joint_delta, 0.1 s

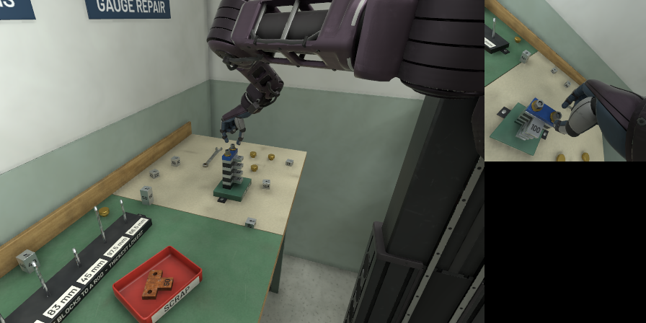R joints 87 112 124 78 -57 -67 -111, -297 -536 1012, 0 0 -100, -10 -100 0, 15, tips 12 20 104, 13 58 105, 6 37 61, -8 33 54, -18 33 49. Torso joints 818. Base. Camera 413 -270 1344, -84 -28 -47, -32 95 2

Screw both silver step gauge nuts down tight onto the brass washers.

R499511488477467442453499t500500500i500500500m500500500r500500500l500500500 B500500500
